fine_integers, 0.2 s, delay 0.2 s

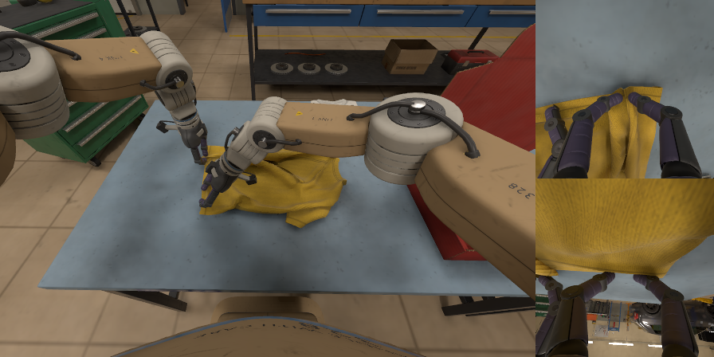R 414 176 15, 0 61 -79, -100 -5 -4, 26, tips 0 -23 146, 0 20 146. L 547 197 26, 14 0 -99, 99 0 14, 7, tips 0 13 145, 0 -10 145. Base. Head 0 52. Camera 105 1 484, 61 0 -79, 0 -100 0
41426,17567,1540,-18954,17794,6013,2624,0,-2258,14616,0,2026,14581,54656,19723,2569,21482,21520,1456,711,0,1327,14496,0,-1044,14500,0,0,0,-10,9072

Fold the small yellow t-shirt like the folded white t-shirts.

41271,17560,1296,-19018,17806,5960,4088,0,-2279,14613,0,3459,14882,54642,19707,2586,21482,21519,1460,2359,0,2045,14661,0,-1944,14700,-3,-1,0,-13,9066
